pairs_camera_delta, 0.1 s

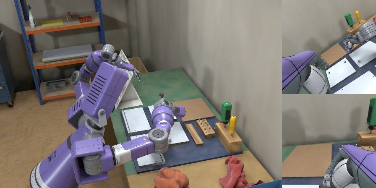R 221 122 1947, 2 36 93, 100 -1 -2, 2, tips 15 34 125, 16 58 126, 7 44 64, -10 42 56. L -71 -76 1910, 6 87 49, -98 15 -15, 96, tips 15 12 123, 21 -106 124, 4 -106 125, -13 -107 122. Base. Camera 1999, -6 -87 -49

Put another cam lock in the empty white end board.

R: position x=-31 y=-11 z=+36 rotation rx=-0.4 ry=-5.0 rz=-2.8 grip=-2 thumb thumb_x=+1 thumb_y=+10 thumb_z=-3 index index_x=+2 index_y=-9 index_z=-3 middle middle_x=+0 middle_y=+0 middle_z=+0 ring ring_x=+0 ring_y=+0 ring_z=+1 | L: position x=+0 y=+0 z=+0 rotation rx=-0.1 ry=+0.0 rz=+0.0 | base forward=+0 left=+0 turn_left=+0.0
